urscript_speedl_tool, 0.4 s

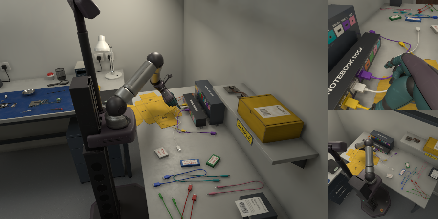R 65 898 1514, 60 79 11, 18 0 -98, 65, tips 15 -8 124, 15 101 125, 6 43 74, -10 40 66, -21 39 59. Base. Camera 1819, -2 53 85, 100 4 0

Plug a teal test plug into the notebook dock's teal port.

speedl(in_tool([-0.003, 0.198, 0.013, -0.04, -0.11, 0.05]), a=5)
rq_move(147)
set_thumb([0.000, 0.027, -0.014])
set_index([0.000, -0.041, -0.035])
set_middle([0.000, 0.000, 0.000])
set_ring([0.000, 0.000, 0.000])
set_little([0.000, 0.000, 0.000])
set_base([0.000, 0.000, 0.000])
